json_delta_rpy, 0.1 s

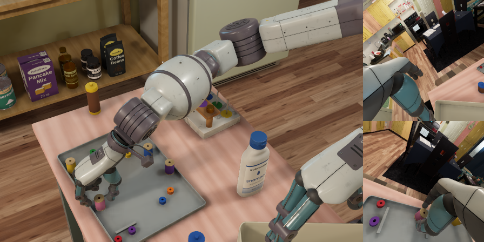R 875 -338 922, 0 -1 -100, 98 -18 0, 22, tips 22 29 154, 23 87 154, 9 55 93. L 687 158 1330, 0 0 -100, -100 0 0, 119, tips 22 14 152, 30 -130 154, 6 -130 154. Base. Camera 1052 411 1886, -35 -64 -68, -88 47 2

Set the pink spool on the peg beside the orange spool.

{"right": {"grip": 0.11, "thumb": {"thumb_x": 0.0, "thumb_y": 4.0, "thumb_z": 1.0}, "index": {"index_x": 0.0, "index_y": -4.0, "index_z": 1.0}}}
